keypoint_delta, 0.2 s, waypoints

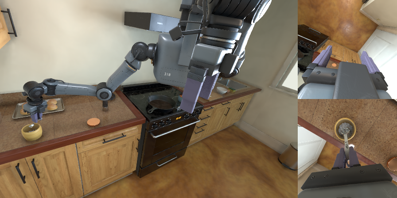R -587 576 661, -20 98 6, 28 0 96, 16. L 136 143 295, -1 100 0, -64 -1 -77, 94. Base. Camera 1669, 6 47 88, 99 -13 0

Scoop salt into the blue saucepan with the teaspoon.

R477502506533505507525505477 L500500500
